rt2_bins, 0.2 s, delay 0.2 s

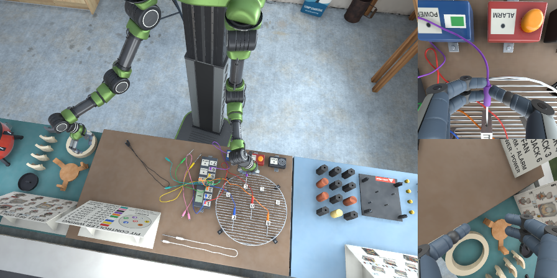R 612 -470 1016, 40 16 -90, 90 -21 37, 55, tips 0 -36 134, 12 36 135, -12 36 135. L 419 425 923, -3 0 -100, -9 100 0, 4, tips 0 11 127, 12 -10 130, -12 -10 130. Base. Camera 915 372 2389, -39 -14 -91, -33 94 0

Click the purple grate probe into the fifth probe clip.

0 128 128 128 128 128 128 143 128 128 128 128 128 128 128 128 128 132 129 128 128 128 128 255 128 128 128 128 128 128 128 128 128 128 128 128
